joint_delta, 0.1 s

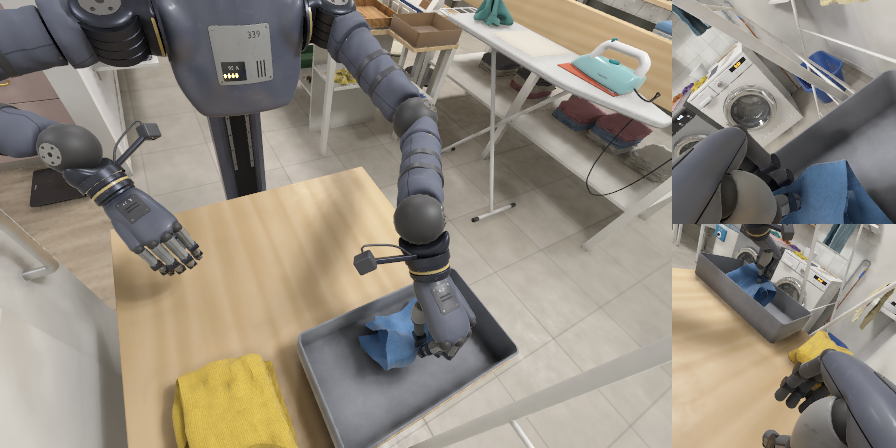R joints 67 82 -79 135 53 -38 47, 445 -214 902, 12 24 -96, 91 37 21, 31, tips 15 24 124, 21 69 125, 4 70 125, -13 70 122, -28 72 109. L joints 72 15 -66 60 34 -62 46, 764 95 886, 16 0 -99, -99 0 -16, 0, tips 16 -36 125, 21 -50 126, 2 -49 126, -13 -48 122, -28 -49 109. Torso joints 627. Base. Camera 814 -160 1389, -52 36 -77, 44 89 12

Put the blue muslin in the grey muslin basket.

R500500500500500500499501t500500500r500500500l500500500 L501493500483501508494500t505458476i497526487m504512493r500501500l501500500 B500500500
